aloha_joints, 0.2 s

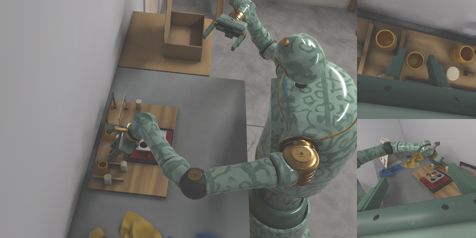R joints 19 54 33 136 -79 78 -40, 371 -235 326, 39 91 -12, 92 -39 -1, 110. L joints 95 25 -91 78 -149 81 41, 695 143 56, 57 5 -82, 7 -100 -1, 41. Torso joints 265. Camera 392 960 1234, 6 -65 -75, -99 -15 6
[1.654, 0.432, -1.588, 1.356, -2.599, 1.412, 0.724, 0.37, 0.339, 0.937, 0.577, 2.365, -1.387, 1.360, -0.702, 1.00, 0.265]

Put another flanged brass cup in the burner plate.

[1.653, 0.430, -1.588, 1.351, -2.598, 1.410, 0.722, 0.00, 0.339, 0.937, 0.576, 2.365, -1.387, 1.360, -0.703, 1.00, 0.265]
